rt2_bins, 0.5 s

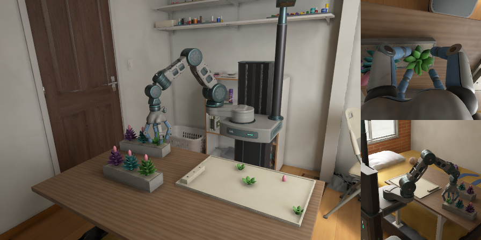R 453 -321 92, 0 5 -100, 61 79 4, 70, tips 0 -44 158, 44 0 158, 0 44 158, -44 0 158. Base. Camera 1450 539 601, -78 -55 -30, -57 82 -4

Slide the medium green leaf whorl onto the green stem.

0 128 129 141 128 128 128 144 128 128 128 128 128 128 128 128 128 128 128 128 128 128 128
